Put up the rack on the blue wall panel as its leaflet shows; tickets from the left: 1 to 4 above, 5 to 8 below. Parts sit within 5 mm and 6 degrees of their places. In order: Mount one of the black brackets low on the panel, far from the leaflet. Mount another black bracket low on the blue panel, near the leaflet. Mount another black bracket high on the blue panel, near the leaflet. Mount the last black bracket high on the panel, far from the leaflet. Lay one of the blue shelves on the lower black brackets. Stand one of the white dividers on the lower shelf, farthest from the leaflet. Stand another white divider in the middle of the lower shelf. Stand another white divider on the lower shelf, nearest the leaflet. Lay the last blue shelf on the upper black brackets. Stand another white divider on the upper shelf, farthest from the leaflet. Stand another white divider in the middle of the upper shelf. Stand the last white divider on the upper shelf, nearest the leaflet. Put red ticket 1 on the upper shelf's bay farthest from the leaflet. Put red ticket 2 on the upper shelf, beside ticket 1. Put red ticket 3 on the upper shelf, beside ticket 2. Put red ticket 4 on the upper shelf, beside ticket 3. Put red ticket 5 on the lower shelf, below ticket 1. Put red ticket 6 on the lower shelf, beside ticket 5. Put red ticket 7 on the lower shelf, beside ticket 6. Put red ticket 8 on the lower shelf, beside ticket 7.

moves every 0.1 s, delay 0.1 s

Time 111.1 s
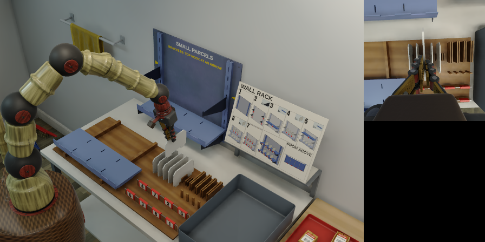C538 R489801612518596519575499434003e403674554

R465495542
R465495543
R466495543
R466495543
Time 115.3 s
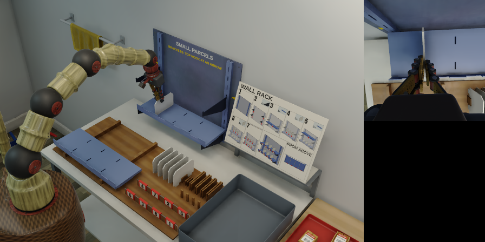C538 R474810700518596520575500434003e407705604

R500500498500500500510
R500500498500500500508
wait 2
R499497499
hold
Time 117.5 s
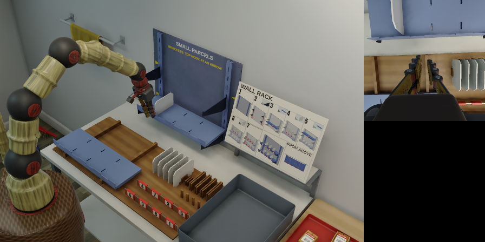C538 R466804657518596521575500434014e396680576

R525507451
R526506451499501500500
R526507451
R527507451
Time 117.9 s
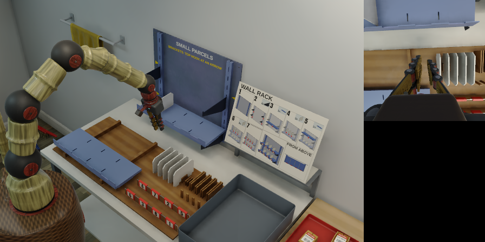C538 R477808637518596520575500434014e401678568

R526508451499500500500
R525508451
R526507451
R526507451
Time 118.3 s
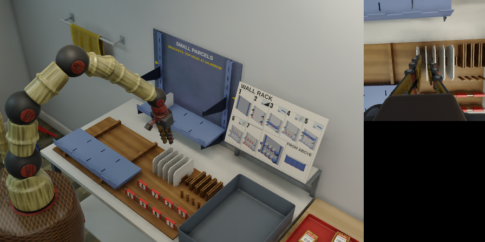C538 R488812617517596520575500434014e406679560

R525508452
R522514458
R517519467
R510521480
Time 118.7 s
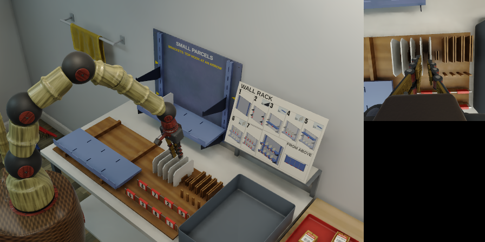C538 R498817598517596520575500434014e413681553

R504519491
R500511497
hold
hold
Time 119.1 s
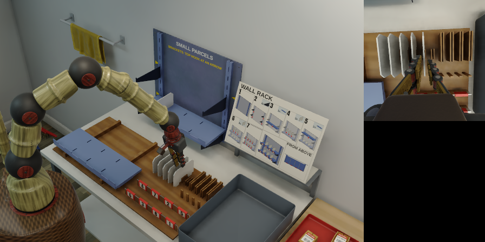C538 R501824595518596520575500434014e418685552

hold
R499507499
R499515499
R499519499
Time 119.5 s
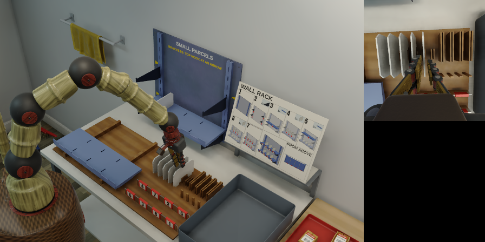C538 R500826595518596519575499434014e418686553

R500516499
R499511499
R498507498
hold
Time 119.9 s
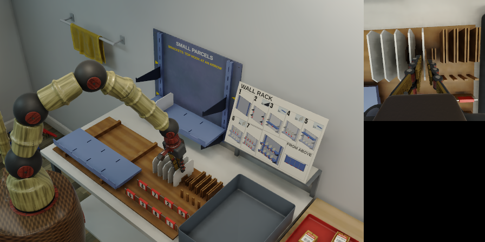C538 R500833595518597519575500434014e421690554

hold
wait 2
R499499499500500500486
hold
hold
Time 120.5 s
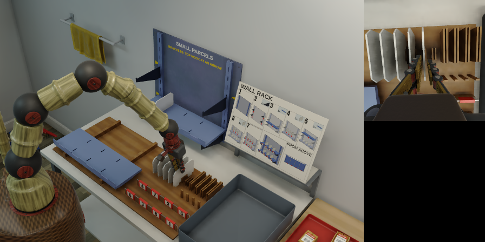C538 R500834595518597519575499434014e421690554

hold
hold
hold
hold
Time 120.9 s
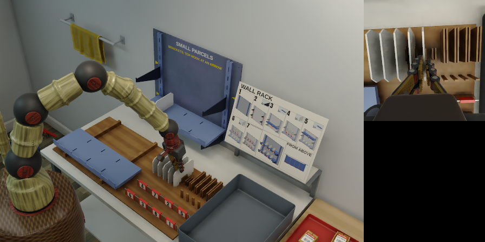C538 R500834595518597519575499434004e421690554

hold
hold
hold
R500485499
R500472499
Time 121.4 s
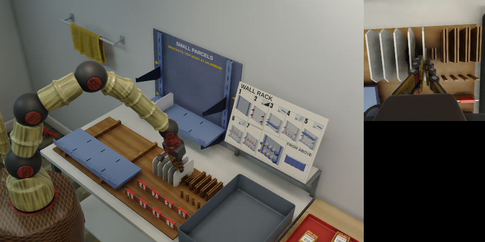C538 R500834595518597519575499434003e421690554

R500457499
R499451499
R499446501
R497450504
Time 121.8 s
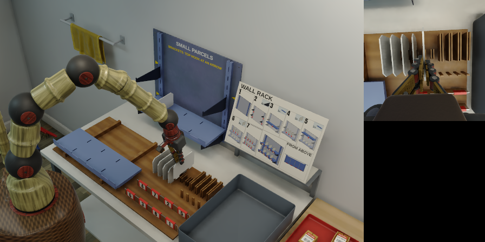C538 R500818595518596519575499434003e415682551

R489461517
R480474531
R473486543
R471491547
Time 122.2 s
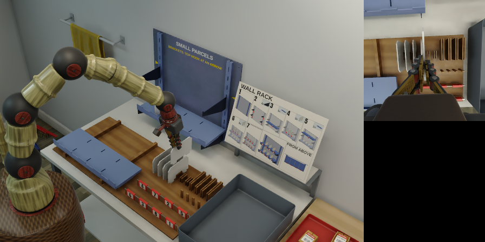C538 R496803602518597519575499434003e406675551

R469494547
R469494546
R469494546
R470494547502499500500
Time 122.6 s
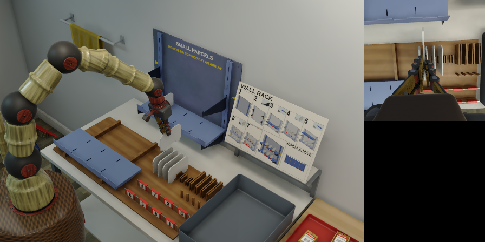C538 R483800622518597518575499434003e400674558

R471494547
R474494547
R487495549
R503496550
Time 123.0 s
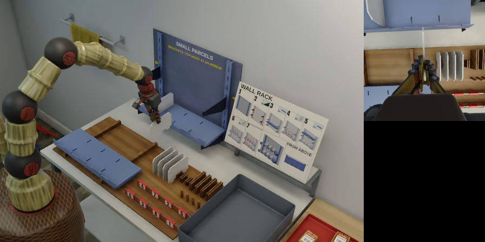C538 R471798643518596520575499434003e396675566

R521497548
R532498544
R537498541
R537497540
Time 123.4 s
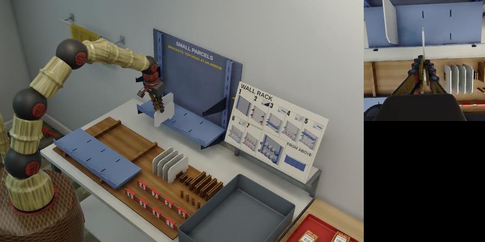C538 R478798664517597519575500434003e403684580

R533500536
R528503531
R518510519
R508514507
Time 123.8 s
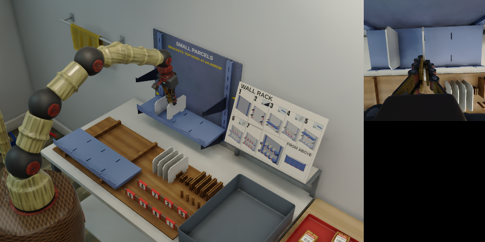C538 R492799680517597519575500434003e414697591

R501510499
hold
hold
hold
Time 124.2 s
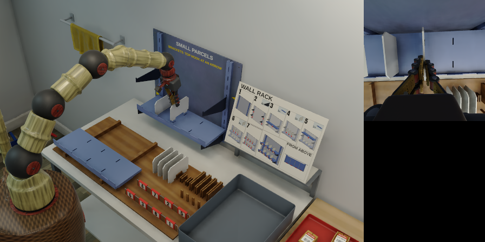C538 R494803682518596520575500434003e415701593

R501503499
R501506499
R500509499
R499508498
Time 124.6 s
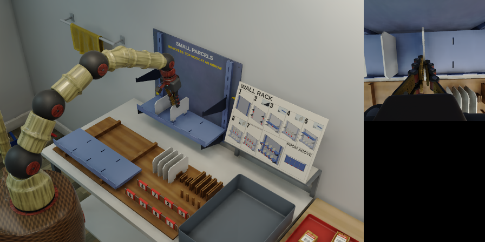C538 R495805682518596520575500434003e416702594

R499508498
R499507498
R499505498
hold
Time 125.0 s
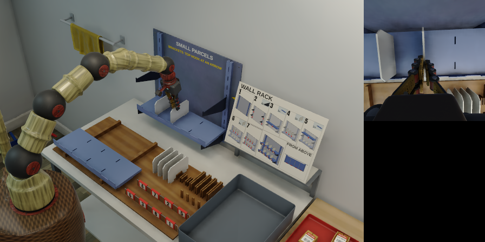C538 R495809682518596520575500434003e416704595

hold
R499500498500500500510
R499500498500500500508
hold
hold
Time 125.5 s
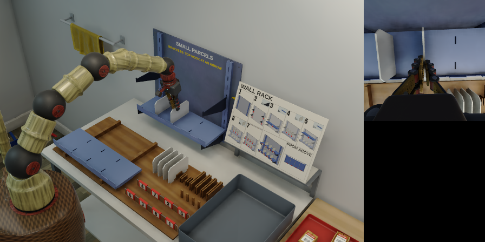C538 R495810682518596520575500434003e417704595

hold
hold
hold
hold
hold
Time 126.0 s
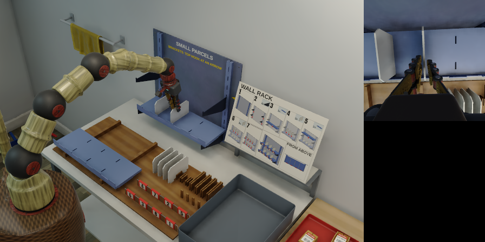C538 R495810682518596520575500434014e417704595

R497488496
R494477493
R488469485
R480472477
R473483468
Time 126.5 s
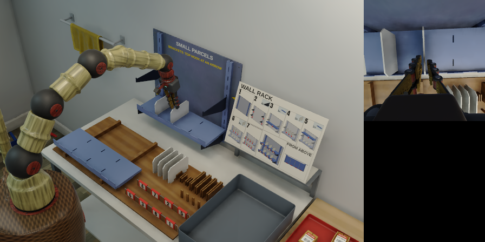C538 R492803679518596520575500434014e414698591

R469494462
R470502457
R477504455
R490507452
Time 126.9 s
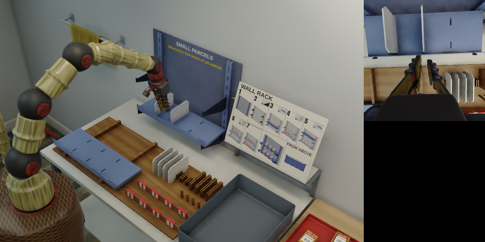C538 R480800665519596521575500434014e405685580

R502509450
R511511450
R514512450
R515511451
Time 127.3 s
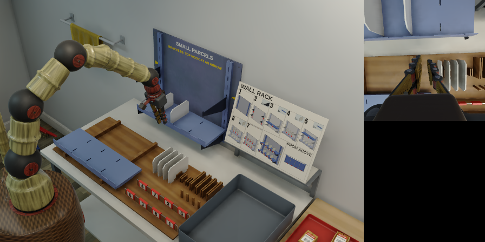C538 R480804644518596521575500434014e403680570

R514510451
R515510451499501500500
R515511450
R515511451
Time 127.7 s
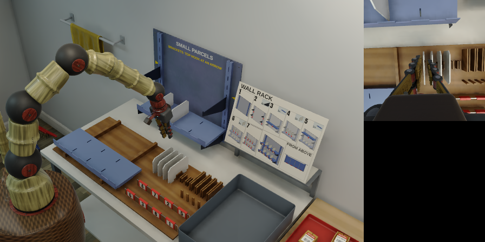C538 R486810624518596520575500434014e406679562

R515512453
R512517460
R509522469
R504523482499500500500
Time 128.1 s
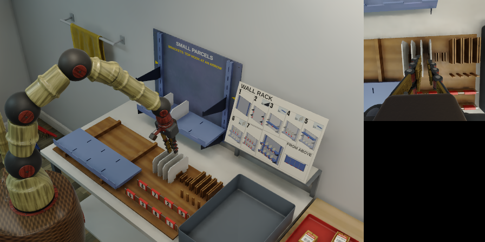C538 R493816605518596520575500434014e410680555

R502519492
R499510497
hold
hold
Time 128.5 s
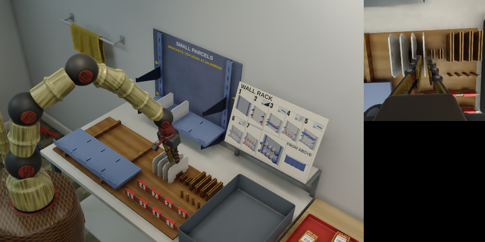C538 R494824601517597519575500434014e414684555

hold
R500507499
R500515499
R499519499
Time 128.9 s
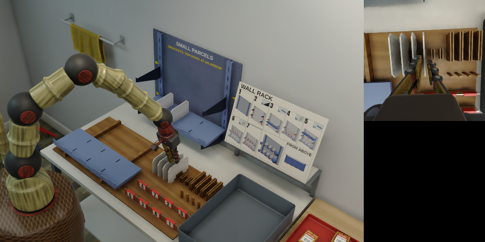C538 R494825601518596519575500434014e415684555

R500516499
R499511498
R499506498
R499501499
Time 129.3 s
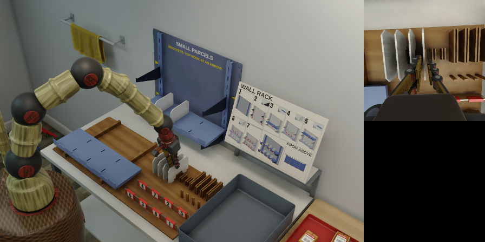C538 R494833601517597519575500434014e418688557

hold
hold
hold
R500498498500500500486
hold
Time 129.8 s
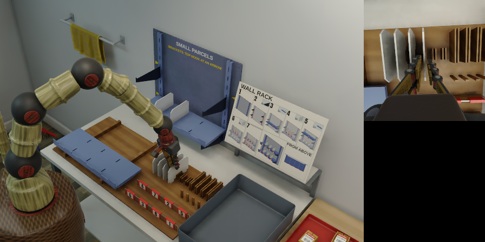C538 R494834601518597519575500434014e418689557

hold
R499499499
hold
hold
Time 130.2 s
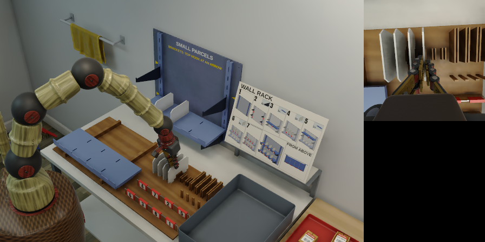C538 R494833601518597519575500434004e418689557

hold
hold
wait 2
R499487499
R500475499
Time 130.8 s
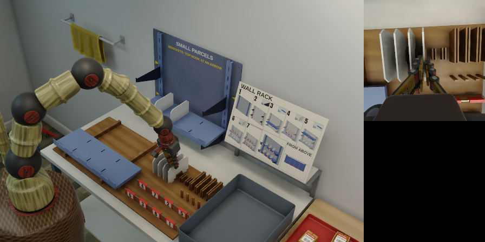C538 R494833601517597519575500434003e418689557

R500460499
R499454499
R500449499
R500451502
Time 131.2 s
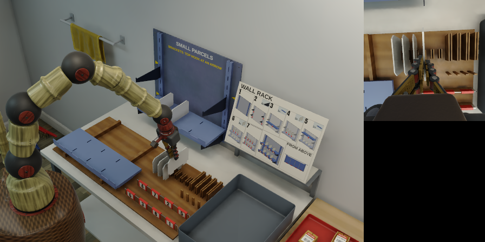C538 R494817601518596519575499434003e412682554

R497458514
R494468528
R491479541
R489487549501500500500
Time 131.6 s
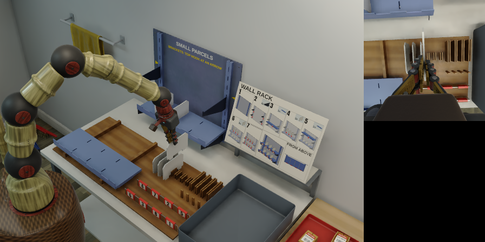C538 R492802609518597519575499434003e405675553

R491491552
R495492550
R507493548
R520494545
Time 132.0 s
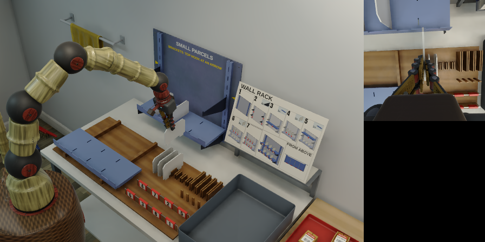C538 R490798631518597519575499434003e405677562

R529497542
R534497540
R535497539502499499500
R534497538
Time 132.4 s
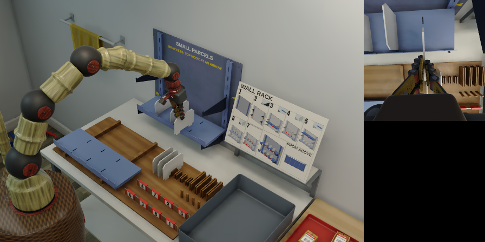C538 R502798649517597519575500434003e414686574

R530501533
R524505527
R515511516
R506513506
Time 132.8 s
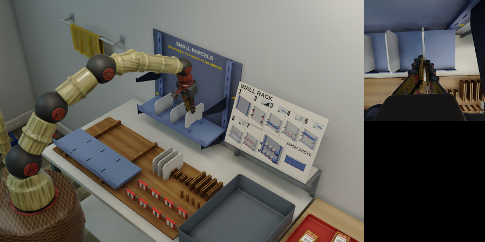C538 R514800663517597520575500434003e424700584

R501508500
R499501498
hold
hold
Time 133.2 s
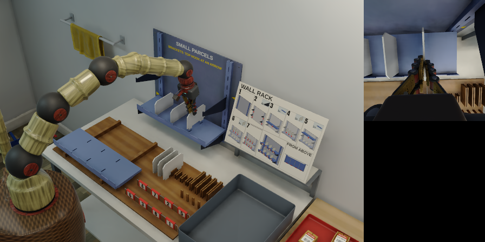C538 R515803664518596521575500434003e426703585

hold
hold
R500500499
R500503499
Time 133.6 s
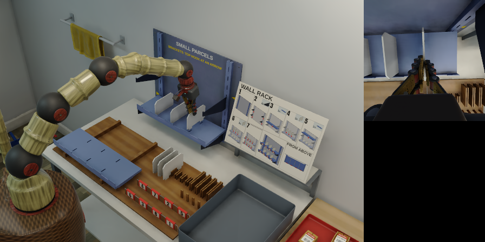C538 R515803664518596520575500434003e426703585

R500506499
R500506498
R499506498
R499506498
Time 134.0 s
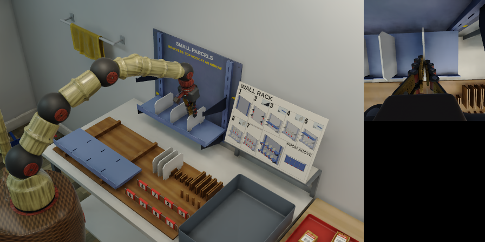C538 R516807664518596520575500434003e427705586

R499506499
R499506499
R499503498
R499501498
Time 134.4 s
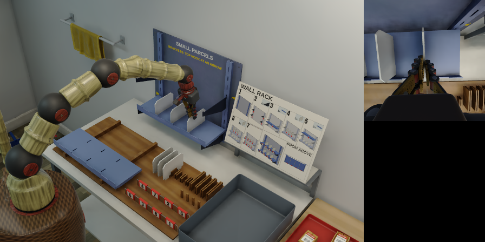C538 R516810664518596520575500434003e427706586

hold
hold
R499501498500500500510
R499501498500500500508
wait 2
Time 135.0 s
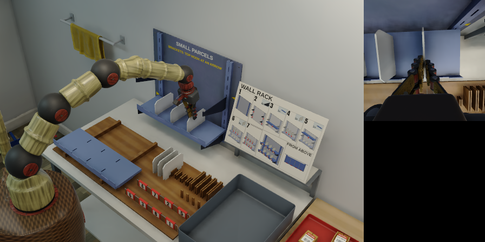C538 R516810664518596520575500434007e427706586

hold
hold
hold
hold
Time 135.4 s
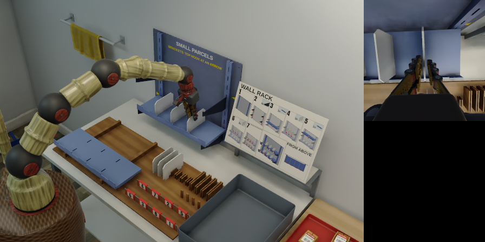C538 R516810664518596520575500434014e427706586

hold
R497487496
R493476492
R485469483501498500500
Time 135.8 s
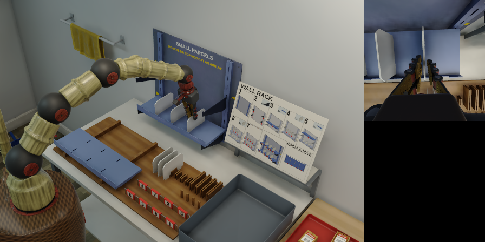C538 R515808663518596520575500434014e427705586

R477473473501496500500
R470483465501494500500
R465495460501491500500
R460504461502489501500
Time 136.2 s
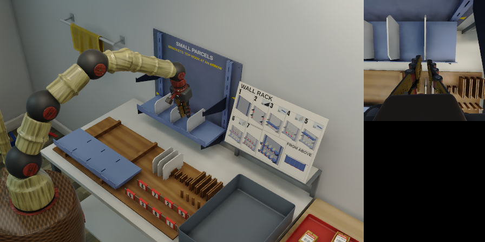C538 R505799652517596523580501439014e419692577

R456505467502487501500
R452507475503484501500
R448508482503482501500
R446510486503481501500
